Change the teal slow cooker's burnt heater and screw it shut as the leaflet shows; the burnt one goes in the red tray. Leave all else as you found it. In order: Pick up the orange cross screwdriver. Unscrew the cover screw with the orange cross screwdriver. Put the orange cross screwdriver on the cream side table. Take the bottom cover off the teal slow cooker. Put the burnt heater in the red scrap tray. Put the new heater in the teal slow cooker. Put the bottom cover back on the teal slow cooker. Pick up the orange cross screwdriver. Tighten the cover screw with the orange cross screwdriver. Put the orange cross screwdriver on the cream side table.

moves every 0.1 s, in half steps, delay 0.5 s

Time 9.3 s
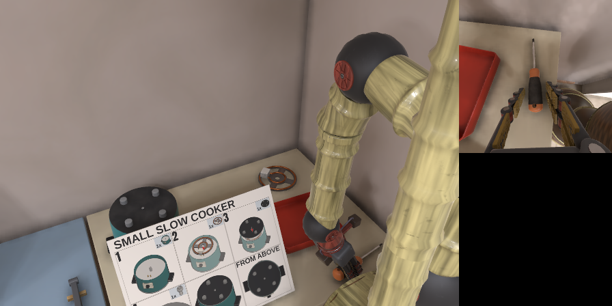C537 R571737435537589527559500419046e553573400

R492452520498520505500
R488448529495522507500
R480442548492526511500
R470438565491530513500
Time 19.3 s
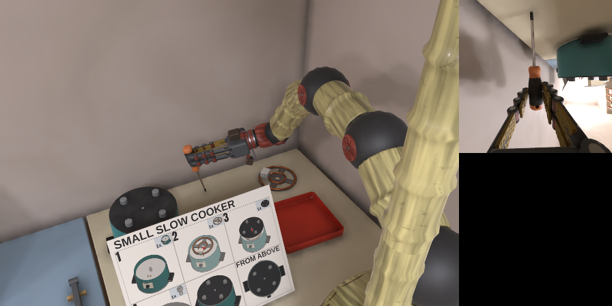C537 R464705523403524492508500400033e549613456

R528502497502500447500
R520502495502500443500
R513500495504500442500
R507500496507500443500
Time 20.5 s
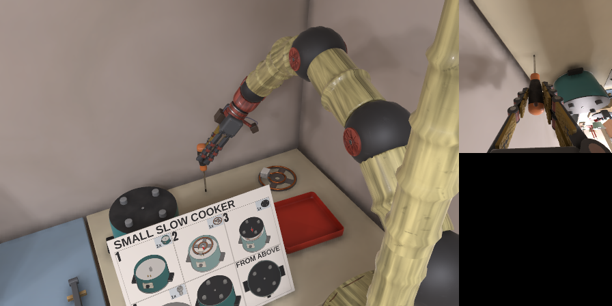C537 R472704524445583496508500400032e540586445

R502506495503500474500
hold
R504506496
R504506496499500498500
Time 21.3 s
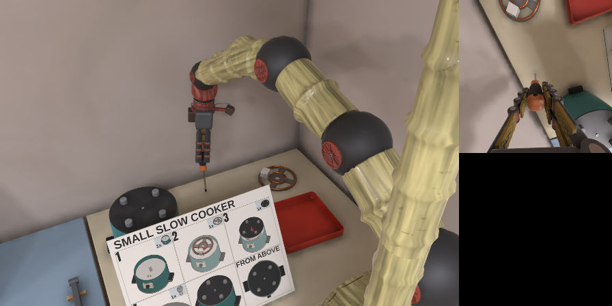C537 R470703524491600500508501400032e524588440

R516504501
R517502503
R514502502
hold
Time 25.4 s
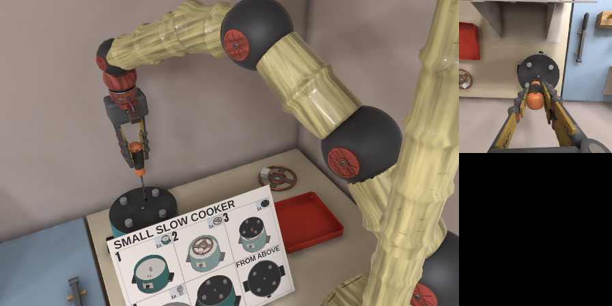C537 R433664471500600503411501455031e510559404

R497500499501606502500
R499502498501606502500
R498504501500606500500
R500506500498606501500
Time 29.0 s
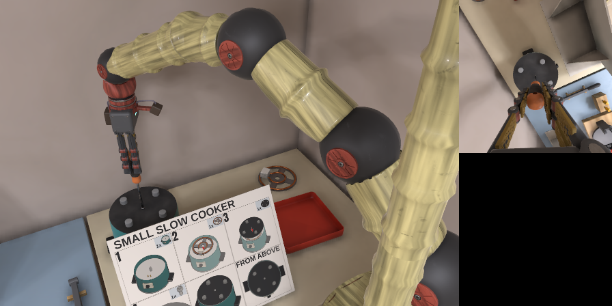C537 R430670471497600500513500401031e508564407

R502502499501388502500
R502502499501426502500
hold
hold
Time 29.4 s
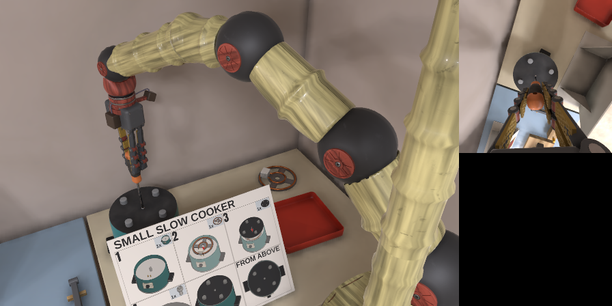C537 R430670472498600497582500443031e507566409

hold
R504492500
R504486498501508502500
R505484497501546502500
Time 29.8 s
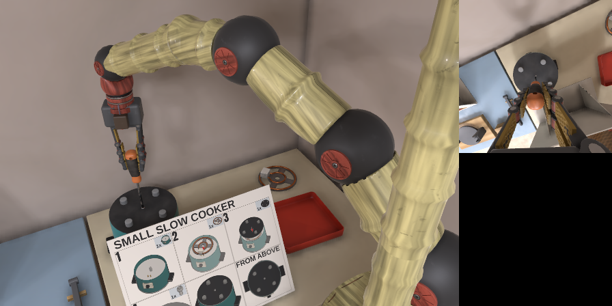C537 R429670472500600496599500511031e506568409

R505486497501588502500
R508490498501612502500
R506496499500618500500
R504496500498618501500
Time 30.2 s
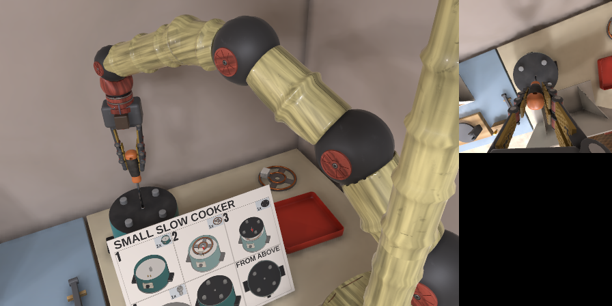C537 R429670472500600496599500512031e506568409

R504496498498618501500
R505496497500618500500
R504496496500618500500
R503494496500618500500
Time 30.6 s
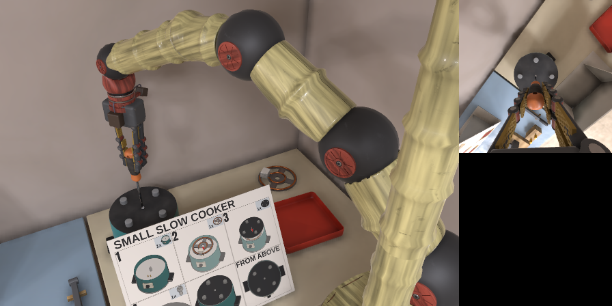C537 R430669471498600498588501453031e508565408

R503494496498618501500
R503496496498618501500
R503496496500618500500
R503496496500618500500
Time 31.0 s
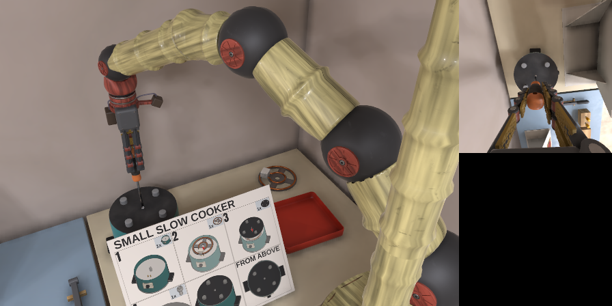C537 R430669471497600500525501403031e509563407

R501496497500618500500
R502496499500618500500
R502496499501618502500
R502496499501618502500
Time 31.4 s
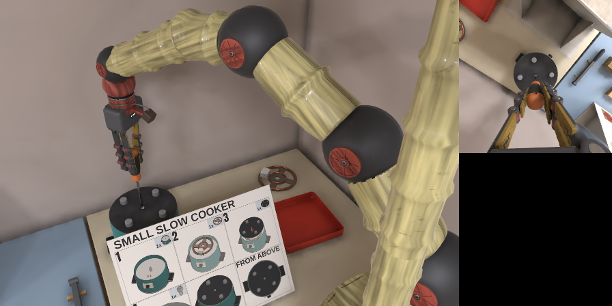C537 R430669471497600502445500417031e509563406

R502494499499618503500
R502494499498618501500
R503496501500618500500
R503498501500618500500
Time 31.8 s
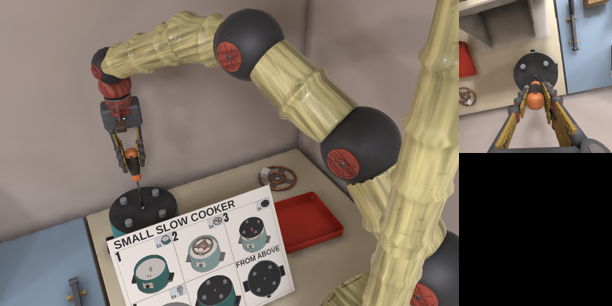C537 R429669471501600504401501485031e507564405

R502496499501618502500
R503494501501618502500
R504496500500610500500
R504504500500572500500
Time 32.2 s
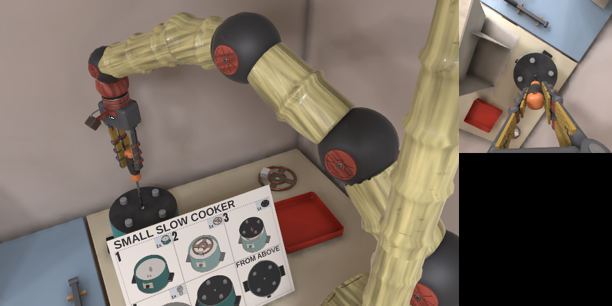C537 R429669471503600502422501563031e506565406

R504512498500522500500
R504508498501458502500
R504504498500410500500
R503504496500386500500
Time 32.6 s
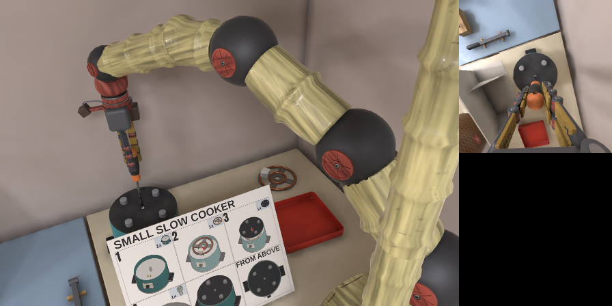C537 R429669471504600500494500600031e505567407

R503502496500382500500
R505502497501380502500
R505502497500380500500
R505502497500380500500
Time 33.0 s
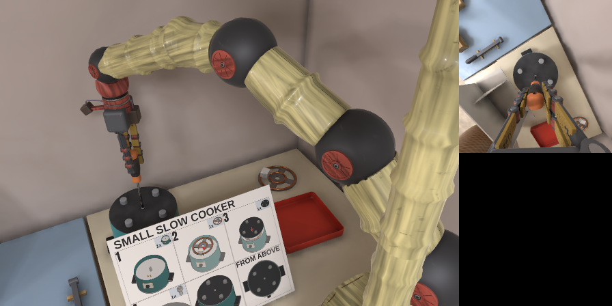C537 R429670471504600500496501600031e505568408

R506502499500380500500
R506502499500380500500
R506502499500380500500
R506502499500380500500
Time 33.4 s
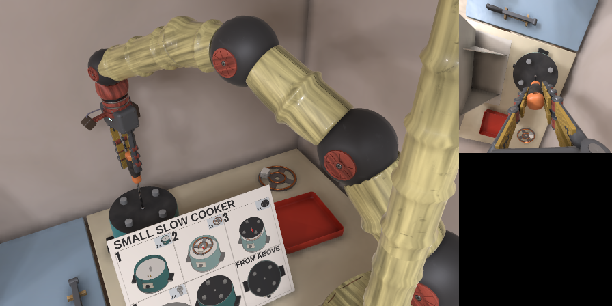C537 R429670471503600503424500565031e505567407

R504502500500380500500
R504502500500380500500
R504502500502380499500
R504502500503380501500
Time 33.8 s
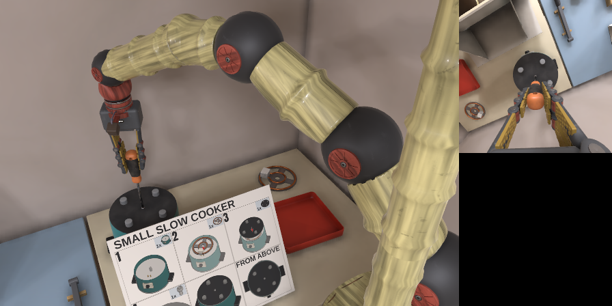C537 R430670471500600504401500487031e507565406

R504502500503380501500
R504502500501380502500
R505502502500382500500
R503502501502382499500
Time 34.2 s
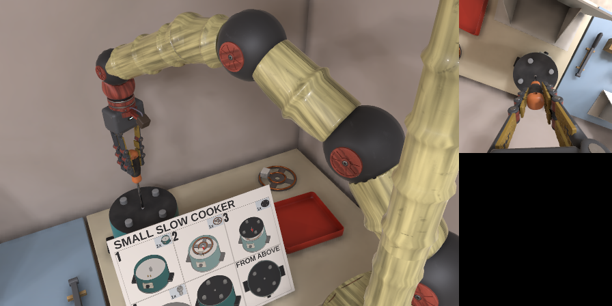C537 R430670471498600502443500418031e508564406

R503502501503380501500
R502502499503380501500
R503502501501380502500
R502502499503380501500
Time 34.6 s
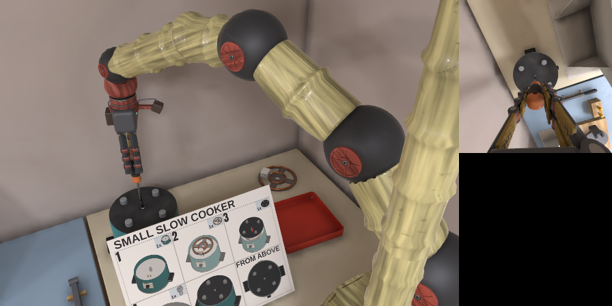C537 R430670471496600499523500403031e509565407

R502502499501388502500
R502502499503426501500
R504502498501468502500
hold
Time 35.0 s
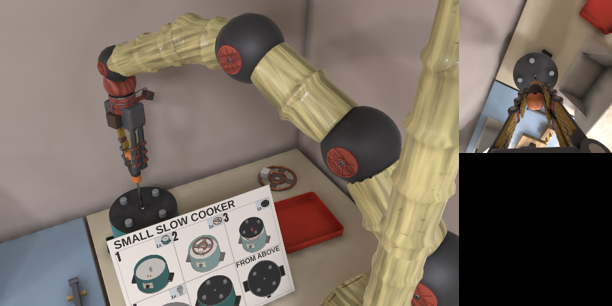C537 R430670472498600497587500451031e508566408

hold
R504494498
R502486499500508500500
R504484498500546500500
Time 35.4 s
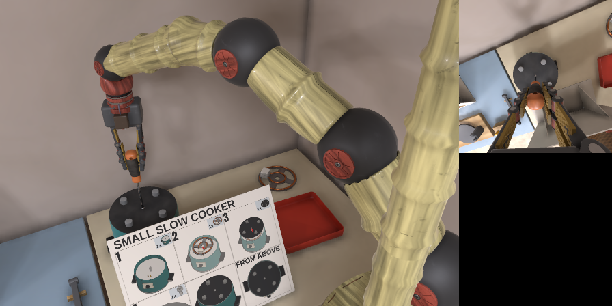C537 R429670472501600496599500512031e506568409

R505486497501588502500
R508492498501614502500
R506492499500618500500
R505496497498618501500
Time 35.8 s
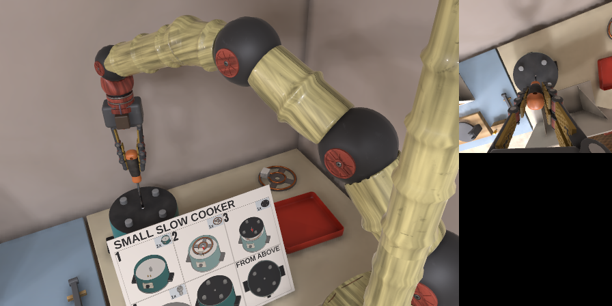C537 R429670472500600496599500513031e506568409

R504498498498618501500
R504496498500618500500
R505496497500618500500
R503494496500618500500
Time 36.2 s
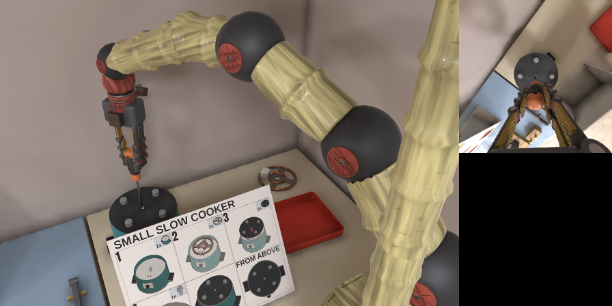C537 R430668471498600497588501453031e508566408

R503494496498618501500
R503494496498618501500
R503496496500618500500
R503496496500618500500
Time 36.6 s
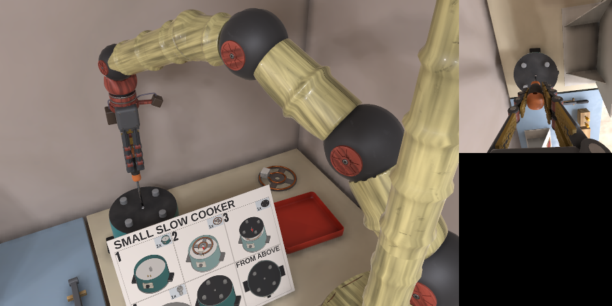C537 R430669471496600500525500403031e509564407

R501496497500618500500
R502496499500618500500
R502496499500618500500
R502496499501618502500
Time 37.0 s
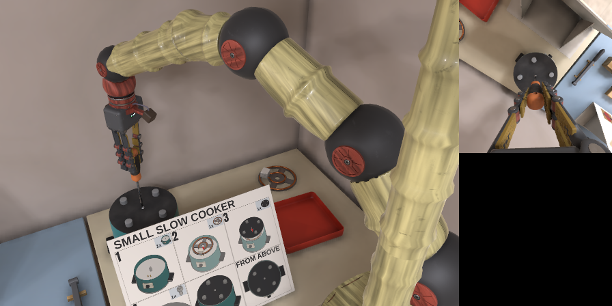C537 R430669471497600502445500417031e509563406

R502496499501618502500
R502494499501618502500
R502494499498618501500
R503496501498618501500
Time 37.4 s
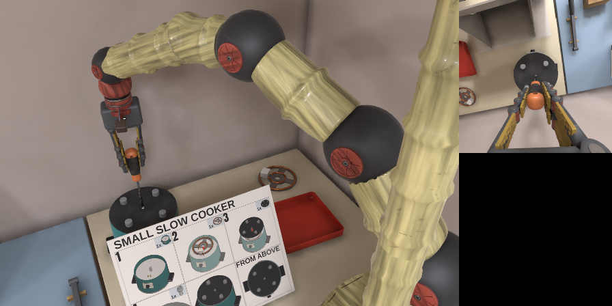C537 R430669471500600504401501485031e508564405

R503498501500618500500
R503498501500618500500
R502496499501610502500
R504504500501572502500
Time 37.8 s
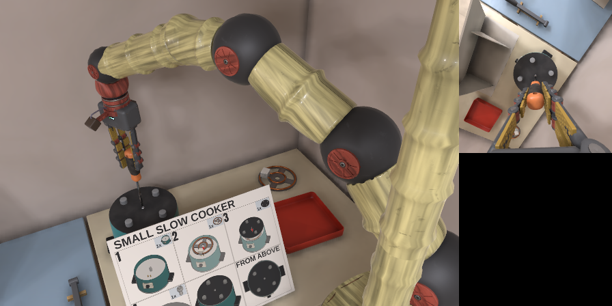C537 R429668471503600503422500563031e506566405

R506510499500522500500
R505510497500460500500
R503504496500412500500
R503504496502386499500
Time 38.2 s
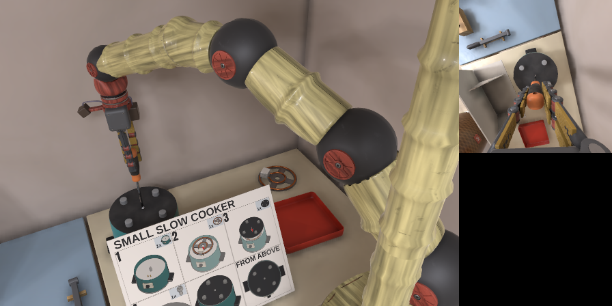C537 R429669471504600499494501600031e505568407

R503502496500380500500
R505502497500380500500
R506502499500380500500
R506502499500380500500
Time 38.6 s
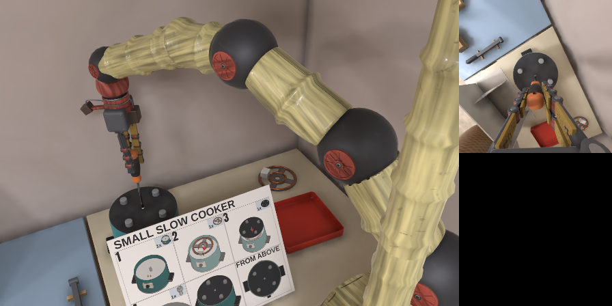C537 R429670471504600500497501600031e505568408

R506502499500380500500
R506502499500380500500
R504502500500380500500
R504502500500382500500
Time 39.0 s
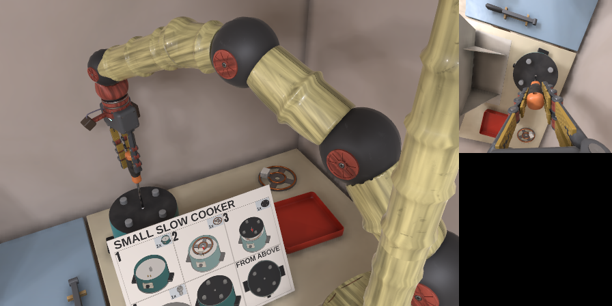C537 R429670471503600503424500565031e506567406

R504502500500382500500
R506502499500380500500
R506502499501380502500
R504502500503380501500
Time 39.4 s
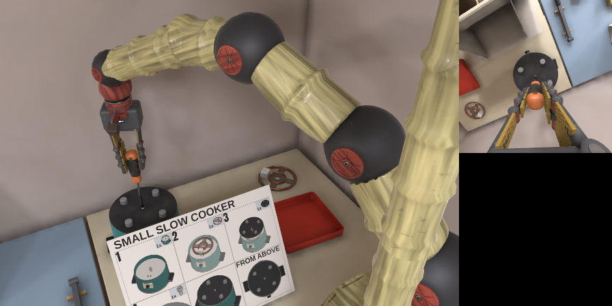C537 R430670471500600504401500487031e507565405

R504502500502380499500
R503502501502380499500
R503502501500380500500
R503502501500380500500
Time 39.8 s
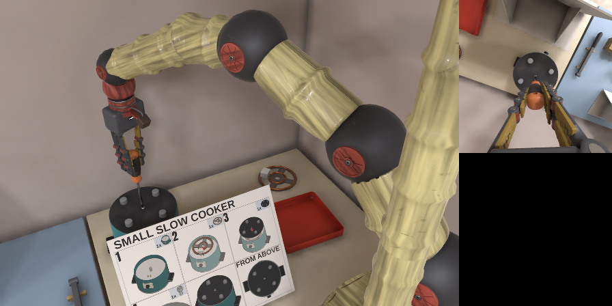C537 R430670471497600502443500418031e508564406

R503502501502380499500
R504502498503380501500
R504502498503382501500
R502502499501382502500
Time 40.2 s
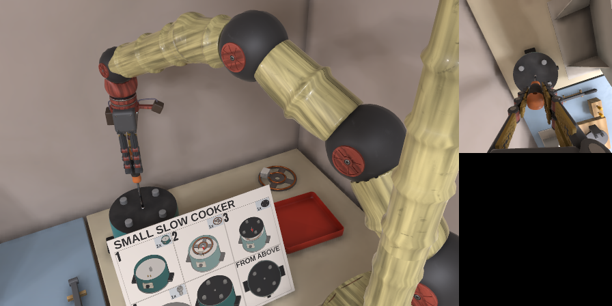C537 R430670471496600499523500403031e509565407

R503502501500388500500
R502502499500426500500
R504502498501468502500
hold
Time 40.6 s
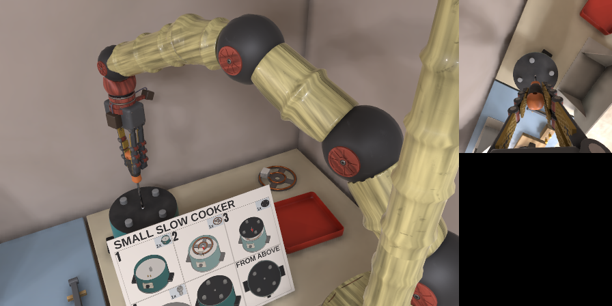C537 R430670471498600497588500452031e508567408

hold
R502494499
R502486499500508500500
R504484498500546500500
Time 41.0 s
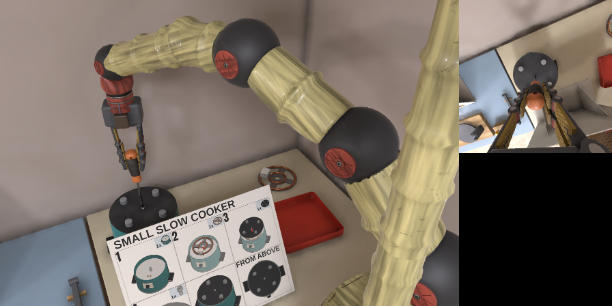C537 R429670472501600496599500512031e506569409

R505486497501590502500
R508492498501614502500
R508494498500618500500
R504494500498618501500
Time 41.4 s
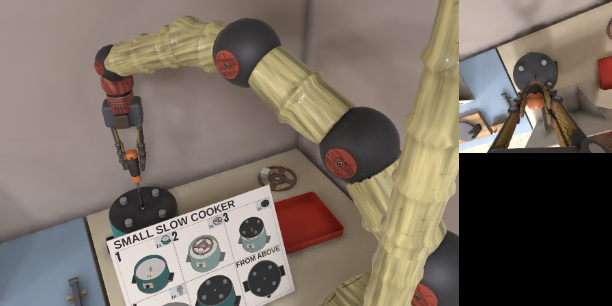C537 R429670472500600496599500513031e506569409

R504498498498618501500
R503498496500618500500
R504496496500618500500
R503492496500618500500
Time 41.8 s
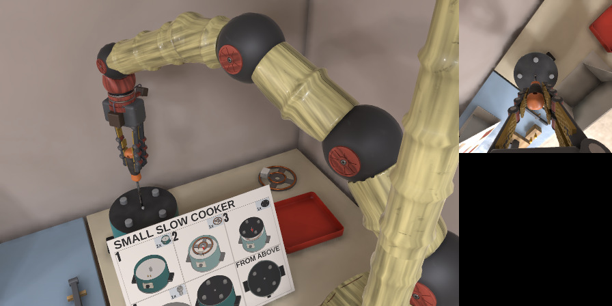C537 R430668471497600497588501453031e508566408

R504494496498618501500
R503496496498618501500
R504498498500618500500
R501496497500618500500
